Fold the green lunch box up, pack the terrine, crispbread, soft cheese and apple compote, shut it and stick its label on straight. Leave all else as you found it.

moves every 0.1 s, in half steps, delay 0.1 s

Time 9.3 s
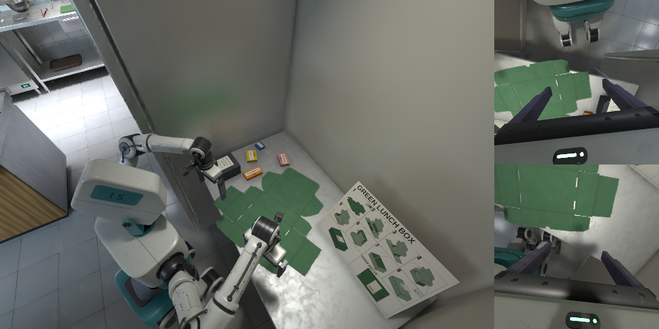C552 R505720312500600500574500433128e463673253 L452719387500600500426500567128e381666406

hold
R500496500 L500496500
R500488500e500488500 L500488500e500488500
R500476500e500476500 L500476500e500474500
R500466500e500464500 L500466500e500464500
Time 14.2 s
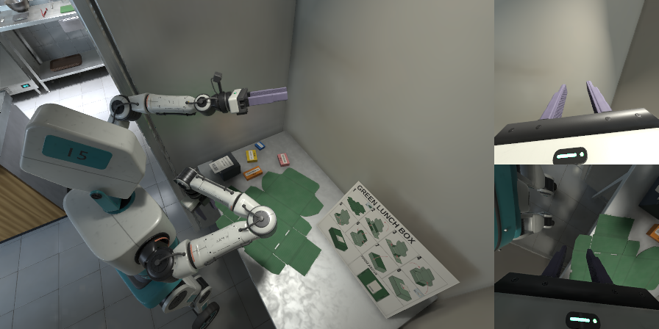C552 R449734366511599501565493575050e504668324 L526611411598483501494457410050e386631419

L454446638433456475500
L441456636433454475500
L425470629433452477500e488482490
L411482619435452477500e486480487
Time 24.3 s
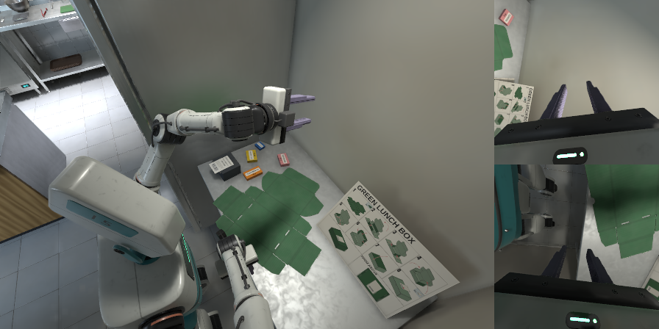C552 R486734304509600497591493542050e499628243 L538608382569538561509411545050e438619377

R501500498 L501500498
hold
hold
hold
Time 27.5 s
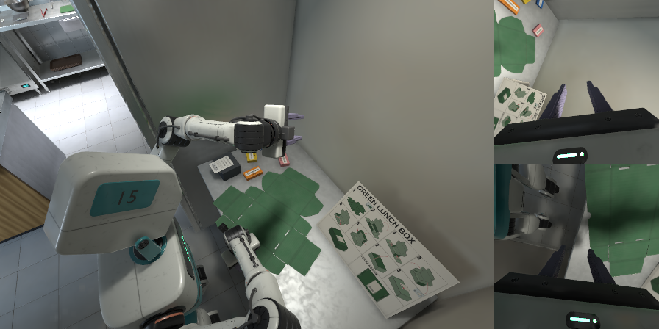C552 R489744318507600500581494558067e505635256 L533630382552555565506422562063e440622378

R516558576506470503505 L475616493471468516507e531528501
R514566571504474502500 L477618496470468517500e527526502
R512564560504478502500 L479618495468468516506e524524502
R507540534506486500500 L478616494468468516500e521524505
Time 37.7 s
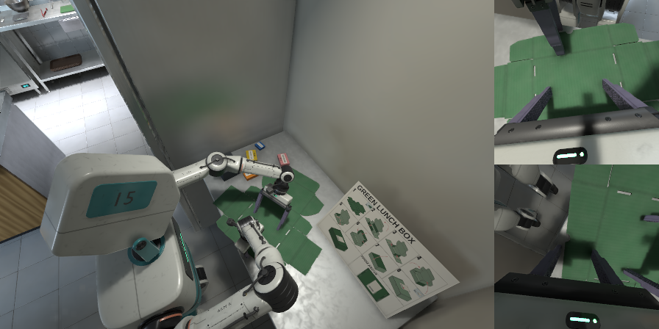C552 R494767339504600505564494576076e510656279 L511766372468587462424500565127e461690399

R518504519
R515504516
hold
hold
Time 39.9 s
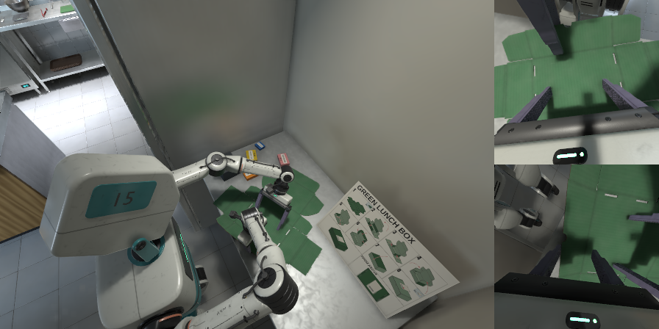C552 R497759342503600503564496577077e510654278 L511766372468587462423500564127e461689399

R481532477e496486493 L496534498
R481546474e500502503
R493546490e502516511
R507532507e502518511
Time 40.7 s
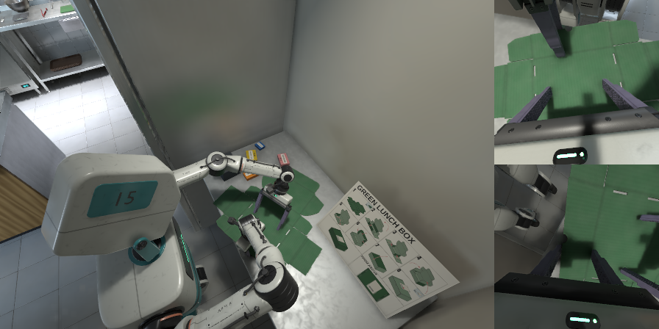C552 R495766341505600505564493576076e510655279 L511766372468587462423500564127e460689399

R519456520503500500481e498482486 L494534497500500500500
R524460529e497488494
R529470534501500499481e496494501
R524494529504500496500
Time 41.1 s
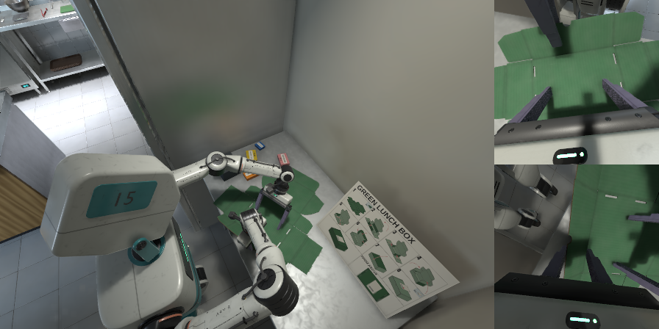C552 R497757342504600505564494577049e510652277 L511766372468587462423500564127e460689400

R519514521506500495487 L493532496
R515516513500502500500 L494526497
R510510510493502507482 L496518498
R507506507493500507500 L496504498
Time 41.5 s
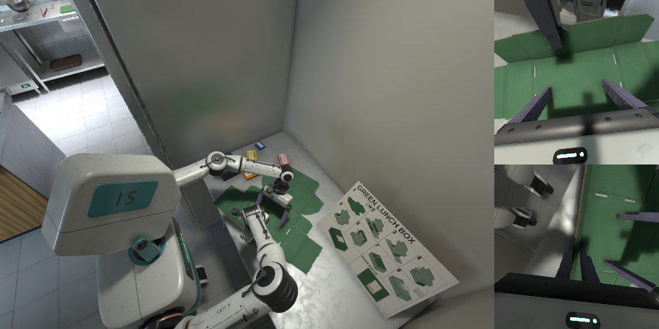C552 R500758346505600506564492576018e509653279 L511766372468587462423500564127e460689400

L497492500
L497490500
L500492500
hold
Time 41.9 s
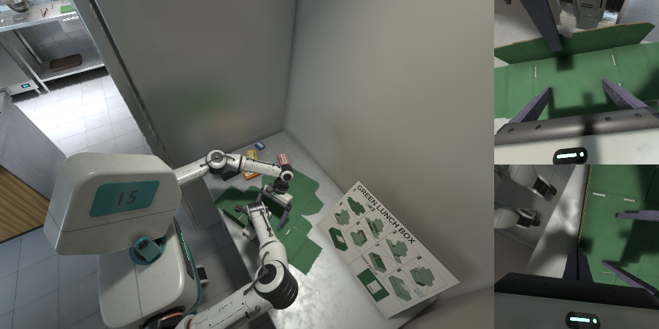C552 R501757348503600503564496577003e510655280 L511765372468587462423500564128e460688401

hold
hold
hold
L500504500
hold
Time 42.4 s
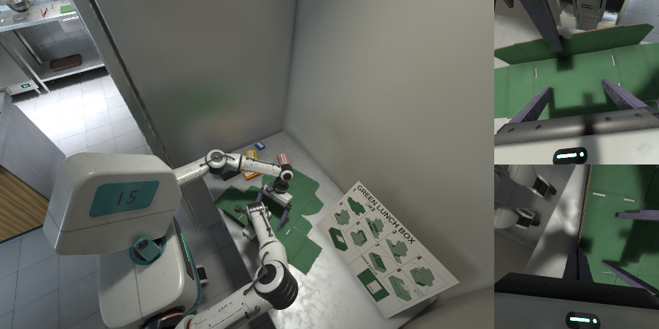C552 R501757348503600503564496577002e510655280 L511764372468587462423500564128e460688401

hold
hold
R512506469499492501500 L501468513500510494500
R528506442499484501500e520494448 L502440528502524490496
R535506429499482501500e522494436 L504452545502538485500
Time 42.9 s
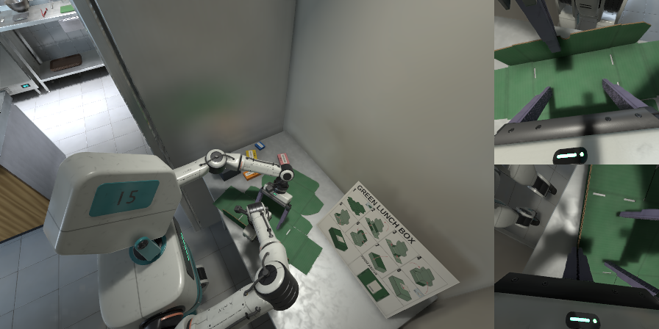C552 R502757346503600503562495578003e510655277 L511762373468587463426501567128e459687402

R535506429497482503500e519498436 L505482558502548479493
R535506432497482503500 L505498567502554479500
R531506436497484503500 L505502567504556477497
R518506458497490503500 L506504565502554476500
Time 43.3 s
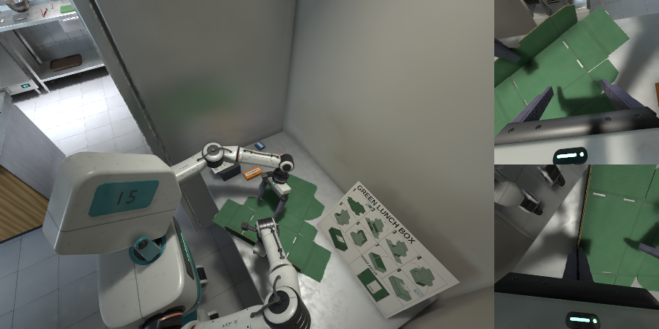C552 R510757331503600504550495586002e515653263 L512756385470592475453509588121e457681404

R506506483 L508504564502554476497e476484527
L506504565504554477500e476482527
R499508496 L508504564504554477497
R499516496 L508504561502554476500
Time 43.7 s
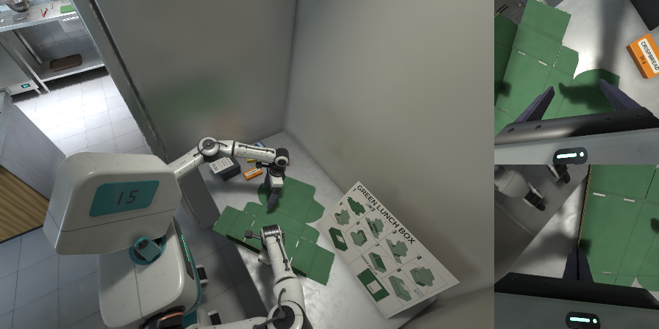C552 R513757326502600504546496589002e516654258 L513756400480597488495512599115e452678411

R499524496 L508508561502554476500
R499526496 L509522557502548479500
L508536547503540483500
L506528527502524490500
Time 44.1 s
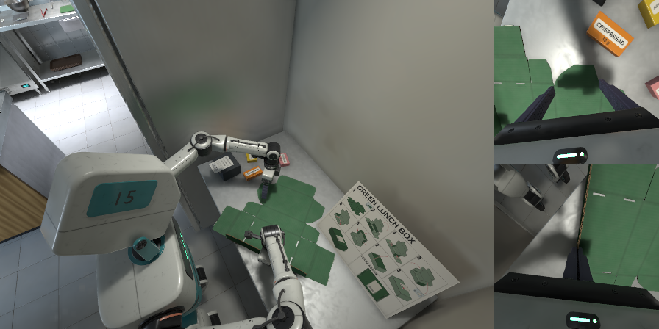C552 R513757326503600504546495589002e516654258 L514758413494600495536507593112e445679418

L505510509500508497497
L503502500500500500497
L503502500501500501497
hold
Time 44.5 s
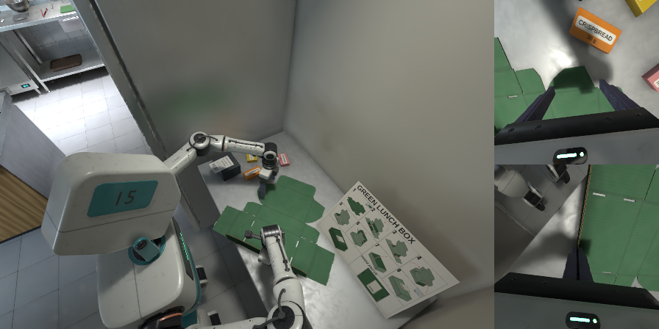C552 R513757326502600504546495589002e516654258 L515762416498600496547505588112e443680420

hold
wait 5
L504502502
hold
hold
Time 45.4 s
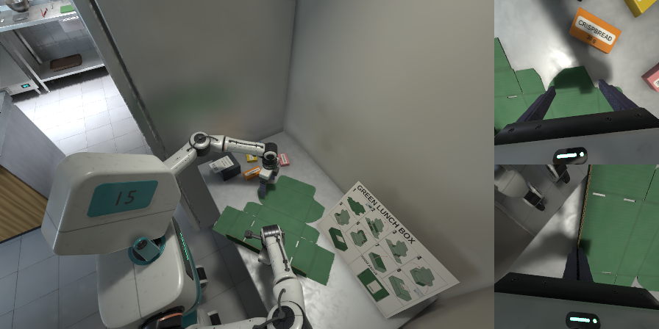C552 R513757326502600504546495589002e516654258 L515761416498600496547504588109e443680419

hold
L503526500500498500500
L501544499e504516499
L502538496e501508499
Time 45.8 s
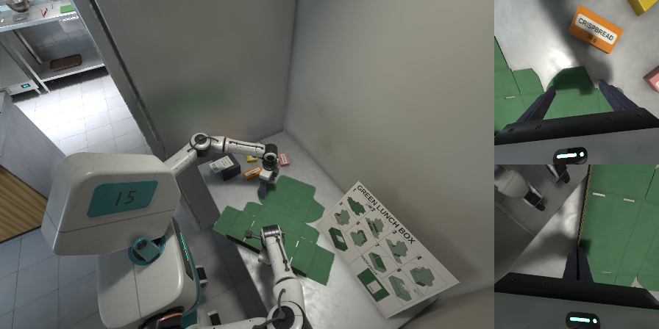C552 R513757326502600504546495589002e516654258 L515765416498600496546504589109e443681419

L499518493
L493506484
L490506477
L492500483
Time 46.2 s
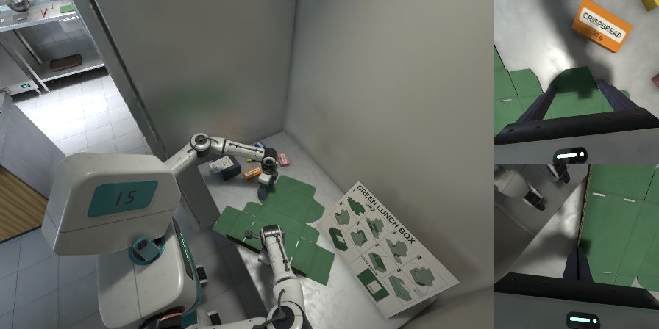C552 R513757326502600504546495589002e516655258 L514768414499600498546503589109e443682419

L496492484496502501500
L501484486
L499478484
L498468483
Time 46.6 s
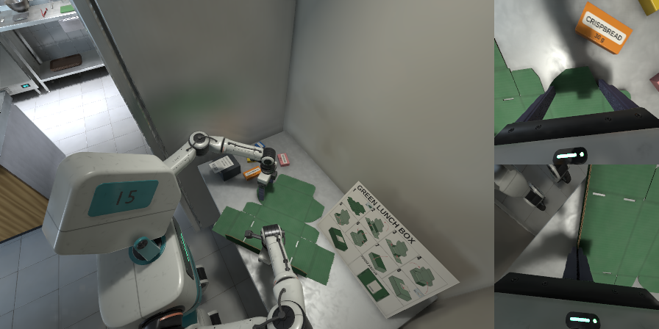C552 R513758326502600503545496589002e516655258 L513765414499600498545502589110e442681421

L497456479
L494440470
L489426461e490460504
L485428454
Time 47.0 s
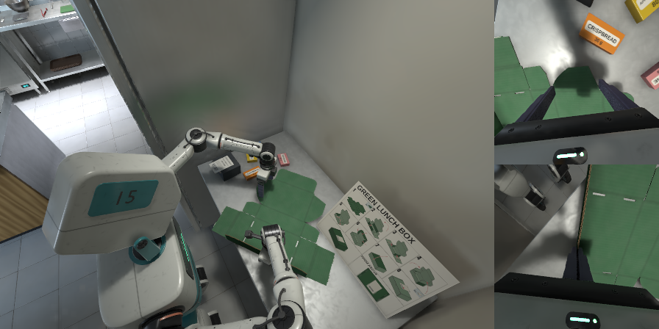C552 R513758326502600503545496589002e516655258 L512754412499600499544502590110e440676422

L482440451
L483454453
L486464458
L494480473
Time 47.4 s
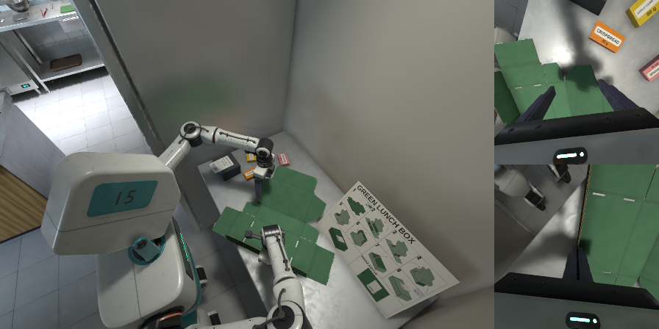C552 R513758326502600504545496589002e516654258 L508741403499600498545502589109e437669423

L499494496
hold
hold
L517522530491500505500
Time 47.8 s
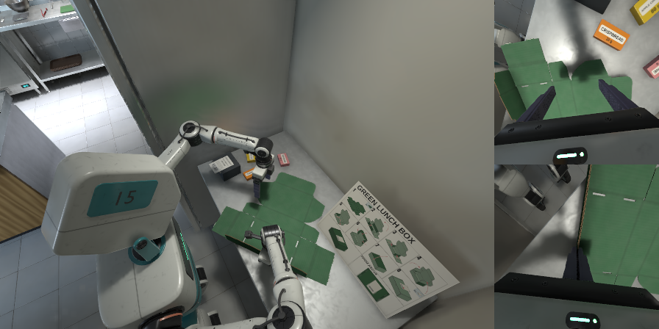C552 R513758326502600504545496589002e516654258 L507739401498600496546504589109e436668423

L532544558486500508500
L533552565483500508500
L533550559484500509500
L523564539487500507500
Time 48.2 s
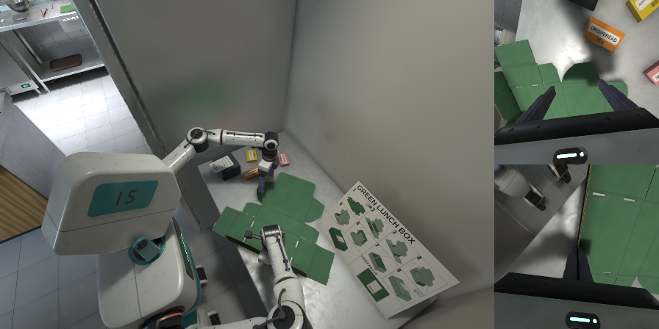C552 R513758326502600503545496589002e516654258 L513747413493599485545516588109e442674420

L511580515488500505500
L503574503e518536484
L499556493499500501500
L496530487
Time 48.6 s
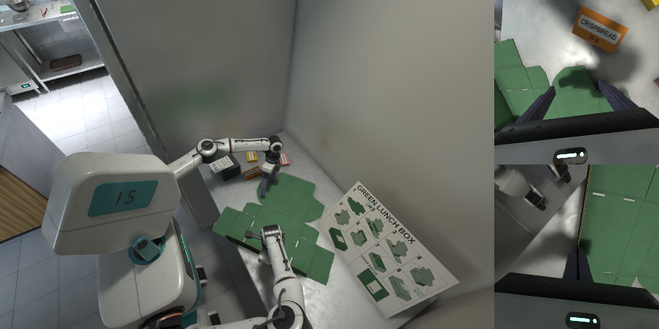C552 R513758326502600503545496589002e516654258 L515762415489597478545524586109e450685413

L492510483
L492486483
L492468483
L494456479499500501500
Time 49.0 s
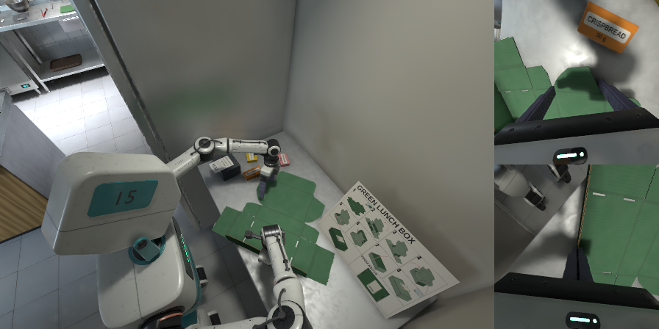C552 R513758326502600503545496589002e516654258 L513762412489597479544523587109e447684416

L494450479499500501481
L495450480500502500500
L495452483504502499461e484464509
L495452483507502496500e478462512
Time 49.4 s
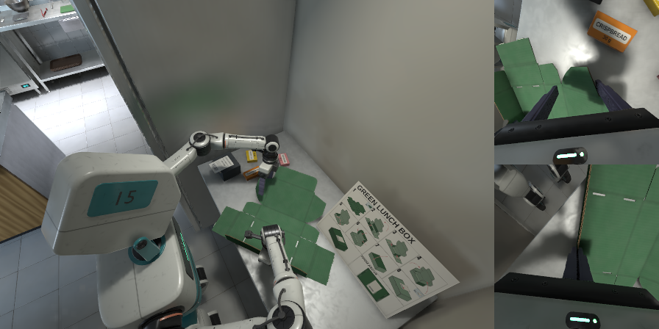C552 R513758326502600503545496589002e516654258 L511751409490598481544522587083e444679419

L494454479512502495477e476462512
L490458474513500493500
L484466463512500495478
L486476464496498490500
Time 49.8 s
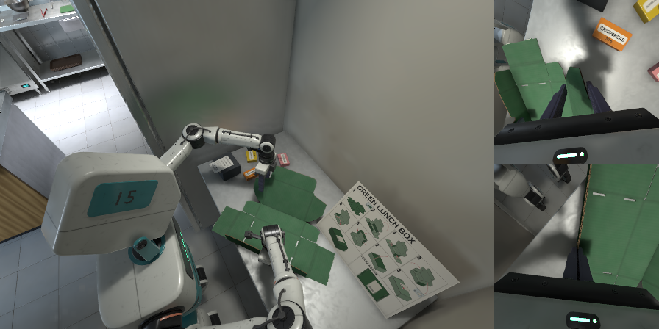C552 R513758326502600503545496589002e516654258 L508741404495599490545511589039e439670422

L491488470475498482491
L495518477473496474500
L501548480481494465494
L505558482486494464500
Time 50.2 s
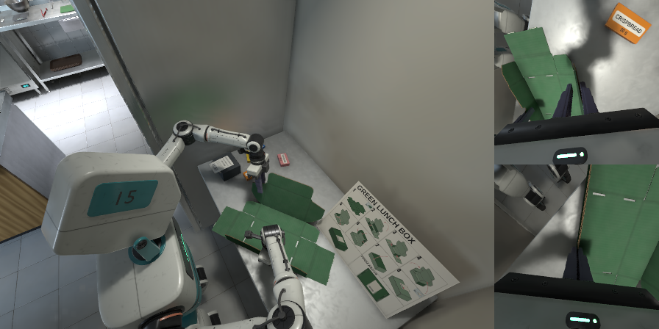C552 R513758326502600503545496589002e516654258 L506741397512597477545515588014e427672428

L508556485484496468486
L506538492488498478500
Le484504504
Re501506510 L503506494
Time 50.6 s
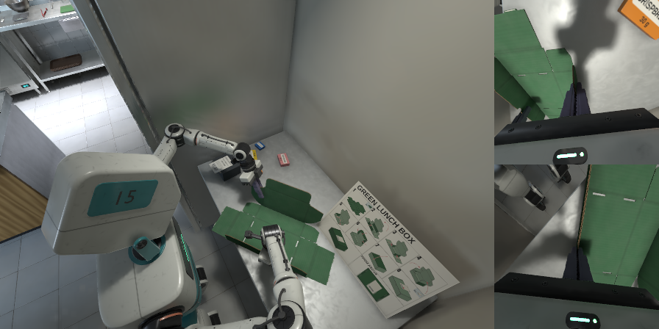C552 R513758326502600503545496589002e516654258 L507750395532590471545513588002e414680434

L503506494
hold
hold
L503490497
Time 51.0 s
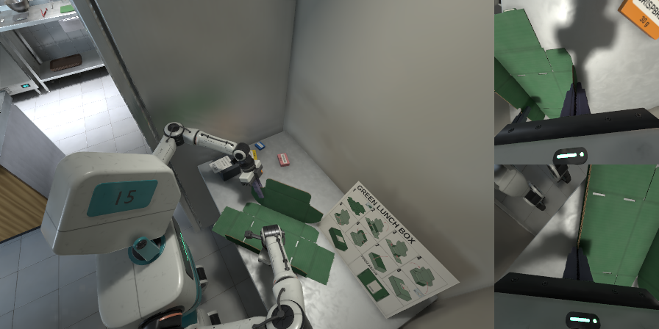C552 R513758326502600504545496589002e516654258 L507750395532590471545512589002e414679434

L503470497500500497500
L496452487
L491442473502500496500
L480444453500502497500
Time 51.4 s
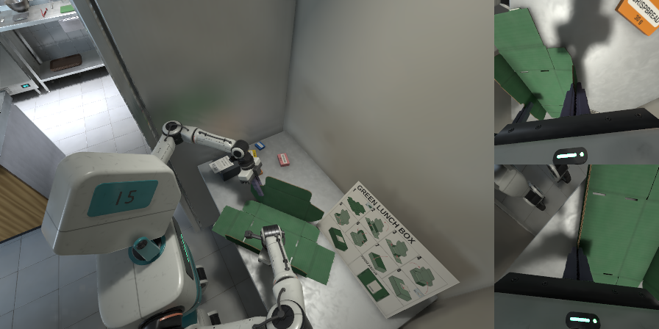C552 R513758326502600504545496589002e516654258 L506742394533591474544509589002e413676434

L471450434
L466468420
R499526501 L465488412481504506500
L470506427480502508500
